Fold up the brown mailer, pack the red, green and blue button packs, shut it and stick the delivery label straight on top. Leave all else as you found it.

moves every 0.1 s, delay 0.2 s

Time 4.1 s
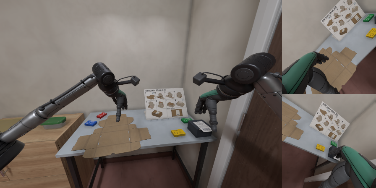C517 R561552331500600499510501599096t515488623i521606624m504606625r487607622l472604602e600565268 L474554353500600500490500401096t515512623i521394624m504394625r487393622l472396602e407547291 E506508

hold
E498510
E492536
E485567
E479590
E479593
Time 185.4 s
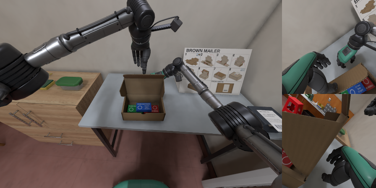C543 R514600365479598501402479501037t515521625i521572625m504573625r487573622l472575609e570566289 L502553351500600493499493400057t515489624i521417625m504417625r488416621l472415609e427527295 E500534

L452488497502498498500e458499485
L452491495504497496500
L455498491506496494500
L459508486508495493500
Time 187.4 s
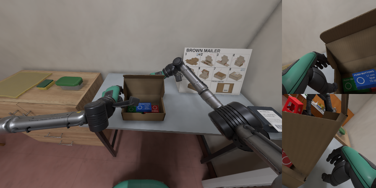C543 R514600365479598501402479501037t515521625i521572625m504573625r487573622l472575609e570566289 L476584330516588545524541412057t515489624i521416625m504417625r488416621l472415609e390554270 E500534

L480493503492501494500
L477489504491501494500
L485491503494501496500
L495496501
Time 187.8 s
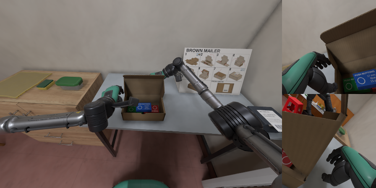C543 R514600365479598501402479501037t515521625i521572625m504573625r487573622l472575609e570566289 L474584331518589543524538411057t515489624i521417625m504417625r488416621l472415609e388552268 E500534

L500499500
hold
hold
hold
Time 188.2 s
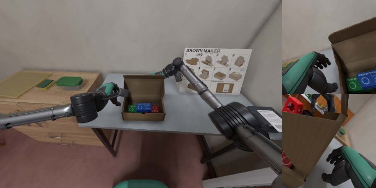C543 R514600365479598501402479501037t515521625i521572625m504573625r487573622l472575609e570566289 L470581331522590538525532409057t515489624i521417625m504417625r488416621l472415609e384549264 E500534

L494481506496502502500
L489462512493504504500
L488453514491505505500e497474503
L491455515491504506500e503476510
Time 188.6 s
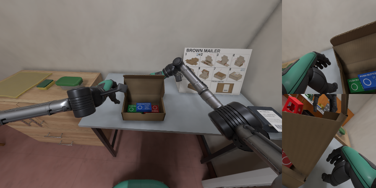C543 R514600365479598501402479501037t515521625i521572625m504573625r487573622l472575609e570566289 L468576333520592534523530407057t515489624i521417625m504417625r488416621l472415609e384547264 E500534

L499459518492504506500e512480519
L509464520492504505500
L520469522492504505500
L529474524492504505500
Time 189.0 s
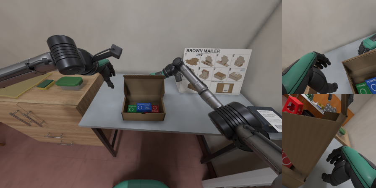C543 R514600365479598501402479501037t515521625i521572625m504573625r487573622l472575609e570566289 L466559339515597521515519403057t515489624i521417625m504417625r488416621l472415609e385538269 E500534

L536480523492504505500
L540486520492504506500
L543495515492505506500e546486527
L545504510492505505500e546489522
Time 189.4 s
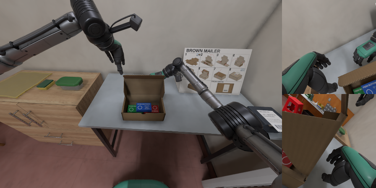C543 R514600365479598501402479501037t515521625i521572625m504573625r487573622l472575609e570566289 L478549348509599508507507401057t515489624i521417625m504417625r488416621l472415609e400532283 E500534

L546511506493504505500e546494518
L543514504493503505500e544497514
L527510502496502503500
hold
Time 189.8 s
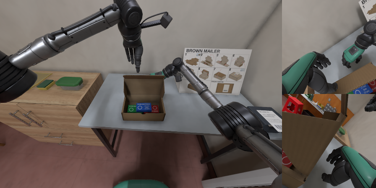C543 R514601365479598501402479501037t515521625i521572625m504573625r487573622l472575609e570566289 L497551352501600495501495400057t515489624i521417625m504417625r488416621l472415609e421527294 E500534

hold
hold
L500500499
hold
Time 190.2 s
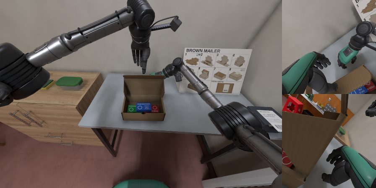C543 R514600365479598501402479501037t515521625i521572625m504573625r487573622l472575609e570566289 L501553352499600493500493400057t515489624i521417625m504417625r488416621l472415609e428527296 E500534

L501500500
L501500500
hold
hold
hold
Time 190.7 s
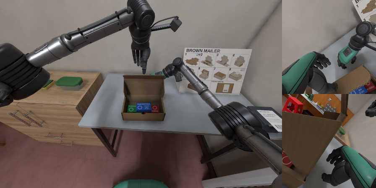C543 R514600365479598501402479501037t515521625i521572625m504573625r487573622l472575609e570566289 L502553352499600493499493400057t515489624i521417625m504417625r488416621l472415609e428527296 E500534

R500501499 L499504493500500499500
R500503497 L499508487
R500503496 L499509486
R500502496 L499508487
R500502494 L500509485
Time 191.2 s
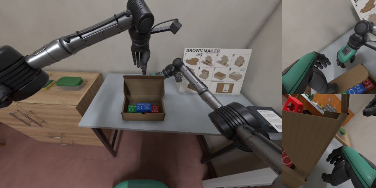C543 R514601364479598500402479501037t515521625i521572625m504573625r487573622l472575609e570566288 L502555350500600493499493400057t515489624i521417625m504417625r488416621l472415609e426528295 E500534

R500503491499500500500 L500510483
R500502490 L499512481
R500502489 L499513480
R500502489 L500515479t499501500
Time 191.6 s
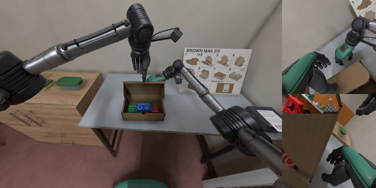C543 R514602362479598500402479501037t515521625i521572625m504573625r487573622l472575609e572569287 L502559343500600493499493400057t515489624i521417625m504417625r488416621l472415609e423531295 E500534

R500502491 L500517478
R500501494 L500519478e493506498
L499520479
L499521481
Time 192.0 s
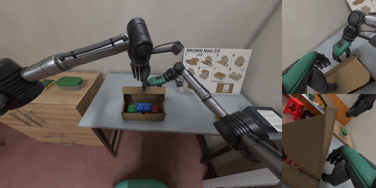C543 R514603358479598500402479501037t515521625i521572625m504573625r487573622l472575609e575572284 L502565335500600493500493400056t515489624i521417625m504417625r488416621l472415609e420534294 E500534

L500522483501500500500
L500520485506500500500
L500516487511500500500t500501500
L500510491513500499500t500501500
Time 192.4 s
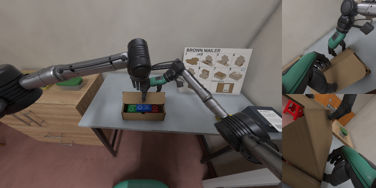C543 R514603357479598500402479501037t515521625i521572625m504573625r487573622l472575609e576572283 L501573327500600494500494400057t515489624i521417625m504417625r488416621l472415609e418537293 E500534

L500507495512500499500
L500505498511500500500
L500505500512500500500t501500500
L500507501514500500500e500500500
